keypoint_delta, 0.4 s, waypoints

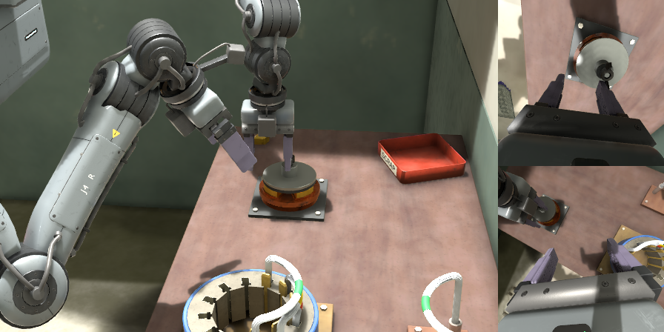R -47 493 917, 43 87 25, 48 1 -88, 94. L 17 637 1118, 0 100 0, 100 0 -8, 61. Base. Camera 740, -2 50 87, 100 3 0

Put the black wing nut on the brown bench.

R500500500500500501500500501 L530500525499500496500500502 B500500500
